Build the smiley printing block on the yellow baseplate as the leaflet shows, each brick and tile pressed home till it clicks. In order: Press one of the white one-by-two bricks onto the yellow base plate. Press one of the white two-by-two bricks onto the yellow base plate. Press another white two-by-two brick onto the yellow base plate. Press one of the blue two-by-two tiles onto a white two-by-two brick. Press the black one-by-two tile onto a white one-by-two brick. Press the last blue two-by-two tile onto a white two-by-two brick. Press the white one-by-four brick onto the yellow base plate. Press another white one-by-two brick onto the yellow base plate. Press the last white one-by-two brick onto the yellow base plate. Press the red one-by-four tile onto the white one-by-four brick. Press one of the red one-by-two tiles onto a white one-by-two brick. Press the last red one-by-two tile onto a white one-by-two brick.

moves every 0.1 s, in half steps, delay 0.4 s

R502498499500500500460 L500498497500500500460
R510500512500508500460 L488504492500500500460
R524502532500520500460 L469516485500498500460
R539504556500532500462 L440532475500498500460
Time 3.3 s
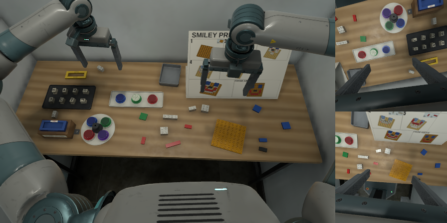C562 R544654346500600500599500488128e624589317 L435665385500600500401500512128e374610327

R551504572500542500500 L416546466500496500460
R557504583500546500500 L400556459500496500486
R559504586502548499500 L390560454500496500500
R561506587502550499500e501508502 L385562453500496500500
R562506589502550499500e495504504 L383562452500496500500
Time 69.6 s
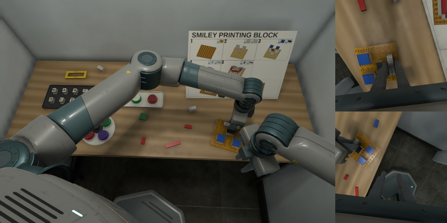C562 R558680292499600501524501403034e616603230 L564714341500600500532500595022e480635356

R461522578 L359490575503508510500
R452530601 L357496576503508510500
R445534615 L359498575503508510500
R442536620e445520630 L359498575503506510500e388488547
R440536624 L359498575503506510500e387486540
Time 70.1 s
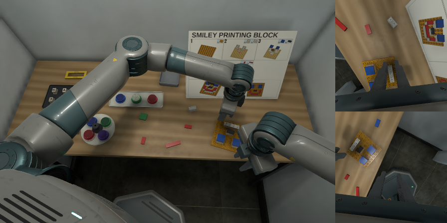C562 R556681294499600501524501403034e615602234 L550703349497600502535499594022e468628365

R440538624 L359498575503506510500e388486534
R438538625 L359498575503508510500e385490529
R440538627 L360498576503508510500e386490523
R441538626 L359498575503508510500e386490517
R441538626 L359498575503506510500e383488513
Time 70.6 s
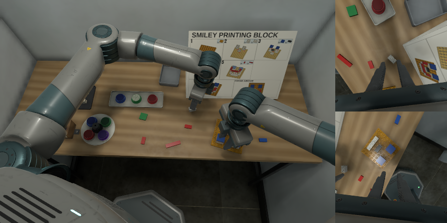C562 R546688316499600500524500403034e606605257 L522703364491599505539499592035e445626376

R441538623 L359498575503506510500
R443538621 L360498576505506509500
R448542609 L362496575506508510500
R458548593 L362496575506508510500
R470550567 L363498574506508510500e399488489
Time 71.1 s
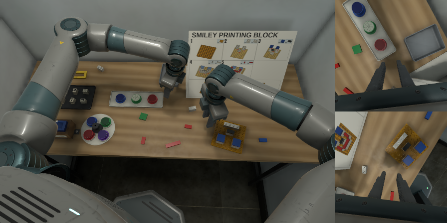C562 R535696341499600499524500403034e591611279 L495703379485599508544500590035e421623381

R482548541 L363498574505506509500
R491534521 L363498574505506509500
L363496574505506509500
L360496573506508510500
L362496575506508510500e410492471
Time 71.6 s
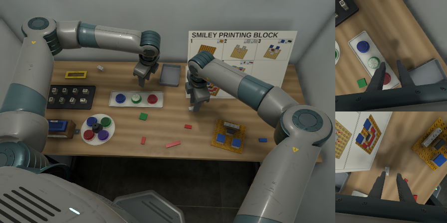C562 R525705362499600499524499403034e574619294 L467703394480597512549500587035e398622380

L362496575506508510500e416494469
L366500574505506509500e425496469
L375508566506506508500e434498472
L390518559506506508500e448504476
L418528543
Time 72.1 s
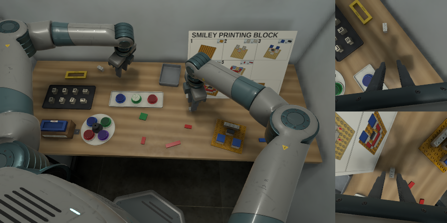C562 R523709364499600500524500403034e572623296 L440703409475595516553500585035e377620375

L448534528504504505500
L473528512
L488516505503502503500
hold
hold
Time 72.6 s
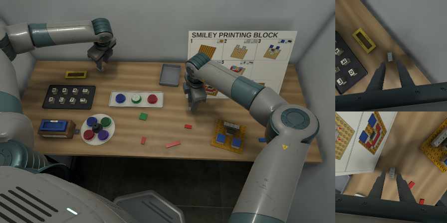C562 R523709364500600500524501403034e572622296 L417705422471594520556500583035e364620369

hold
hold
hold
R502498496 L503496497
L505496496
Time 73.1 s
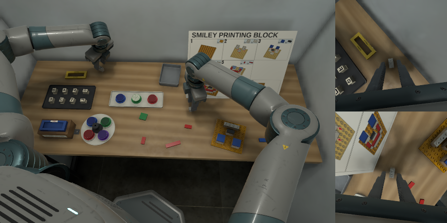C562 R524709364499600500524501403034e572622296 L413709424469593521557500582035e363621369

hold
R503498497 L503496495
L502496496
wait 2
R502512496
R503526495
R503536495
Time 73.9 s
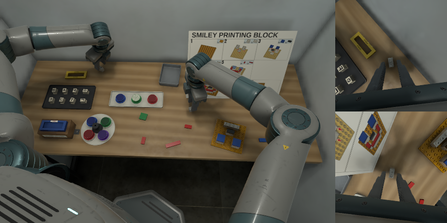C562 R524709364500600500524501403034e572622296 L414709424469593521557500582035e363621369

R502534496
R500524497
R500514497
hold
R500502497
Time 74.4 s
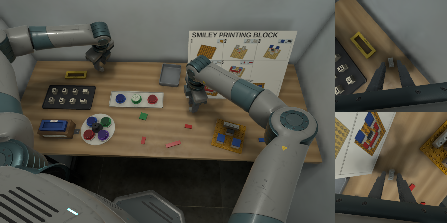C562 R524713364499600500524500403034e572624295 L414709424469593521557500582035e363621369

hold
R500500497500500500466
hold
hold
hold
